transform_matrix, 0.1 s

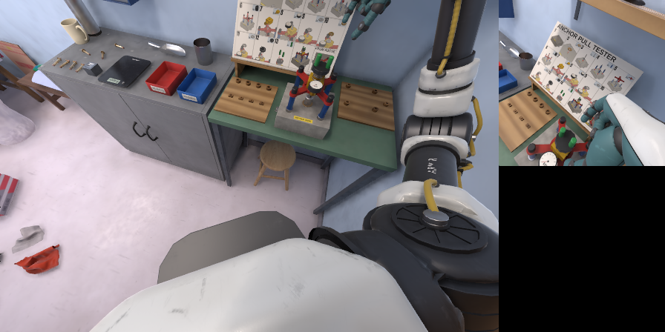R 492 -420 1171, 9 32 -94, 96 -27 0, 40, tips 15 9 124, 15 84 125, 6 43 74, -10 41 66, -21 39 60. Base. Camera 87 -26 1384, 44 -15 -89, -30 -95 2
matrix: 0.254 0.963 0.091 0.492 0.910 -0.270 0.316 -0.420 0.329 0.002 -0.944 1.171; gripper: 0.040; thumb: 0.015 0.009 0.124; index: 0.015 0.084 0.125; middle: 0.006 0.043 0.074; ring: -0.010 0.041 0.066; little: -0.021 0.039 0.060
base: 0.000 0.000 0.000

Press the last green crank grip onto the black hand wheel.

done
